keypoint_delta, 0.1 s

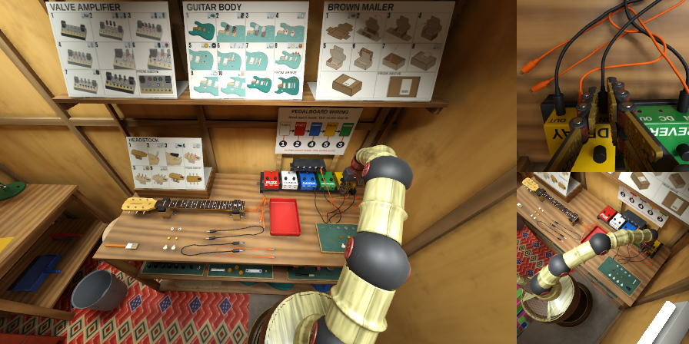R 507 830 665, -1 100 2, -100 -1 1, 12. Base. Camera 901, 0 71 71, 100 0 0

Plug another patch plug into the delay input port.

R500499510490499504514499504 B500500500
